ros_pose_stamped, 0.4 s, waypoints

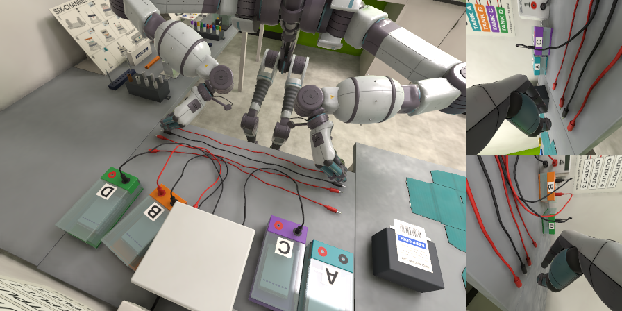R 683 -304 67, 4 -82 -58, 100 0 6, 5, tips 22 40 153, 24 77 155, 9 55 93. L 685 323 69, 4 82 -57, -100 0 -6, 5, tips 21 -40 153, 24 -76 155, 9 -54 93. Base. Camera 1173 101 632, -60 -17 -78, -33 94 4
right_pose: {position: {x: 0.6828, y: -0.3039, z: 0.0673}, orientation: {x: 0.637, y: 0.619, z: -0.303, w: 0.345}}
right_gripper: {position: 0.0055}
right_thumb: {thumb_x: 0.0215, thumb_y: 0.0399, thumb_z: 0.1534}
right_index: {index_x: 0.0236, index_y: 0.0769, index_z: 0.1551}
right_middle: {middle_x: 0.0086, middle_y: 0.0546, middle_z: 0.0926}
left_pose: {position: {x: 0.6854, y: 0.3225, z: 0.0689}, orientation: {x: -0.637, y: 0.617, z: 0.306, w: 0.346}}
left_gripper: {position: 0.0053}
left_thumb: {thumb_x: 0.0214, thumb_y: -0.0395, thumb_z: 0.1532}
left_index: {index_x: 0.0240, index_y: -0.0762, index_z: 0.1548}
left_middle: {middle_x: 0.0089, middle_y: -0.0542, middle_z: 0.0927}
base: {forward: 0.0000, left: 0.0000, turn_left: 0.000}

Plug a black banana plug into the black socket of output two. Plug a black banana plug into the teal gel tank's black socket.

right_pose: {position: {x: 0.6816, y: -0.3043, z: 0.0146}, orientation: {x: 0.632, y: 0.622, z: -0.306, w: 0.346}}
right_gripper: {position: 0.0057}
right_thumb: {thumb_x: 0.0217, thumb_y: 0.0402, thumb_z: 0.1530}
right_index: {index_x: 0.0235, index_y: 0.0776, index_z: 0.1552}
right_middle: {middle_x: 0.0083, middle_y: 0.0546, middle_z: 0.0919}
left_pose: {position: {x: 0.6828, y: 0.3217, z: 0.0143}, orientation: {x: -0.629, y: 0.625, z: 0.303, w: 0.349}}
left_gripper: {position: 0.0054}
left_thumb: {thumb_x: 0.0213, thumb_y: -0.0394, thumb_z: 0.1532}
left_index: {index_x: 0.0242, index_y: -0.0757, index_z: 0.1544}
left_middle: {middle_x: 0.0089, middle_y: -0.0549, middle_z: 0.0919}
base: {forward: 0.0001, left: -0.0001, turn_left: 0.000}
